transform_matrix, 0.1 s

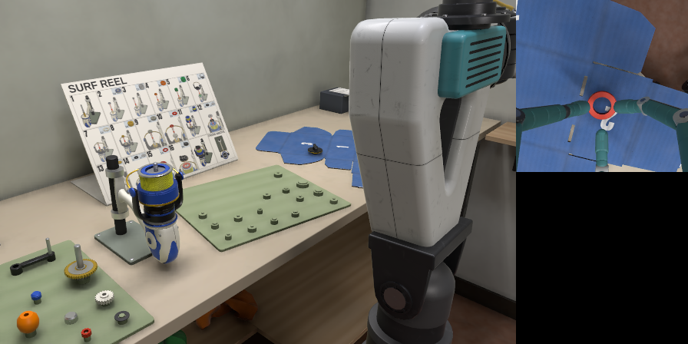R 335 -543 49, 0 0 -100, -25 97 0, 32, tips 0 -23 199, 20 11 200, -20 11 200. Camera -204 550 486, 63 -67 -39, -73 -69 1
matrix: -0.969 -0.249 0.001 0.335 -0.249 0.969 0.001 -0.543 -0.001 0.000 -1.000 0.049; gripper: 0.032; thumb: 0.000 -0.023 0.199; index: 0.020 0.011 0.200; middle: -0.020 0.011 0.200

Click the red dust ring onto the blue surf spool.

matrix: -0.969 -0.248 0.003 0.336 -0.248 0.969 0.000 -0.544 -0.003 0.000 -1.000 0.027; gripper: 0.033; index: 0.019 0.011 0.200
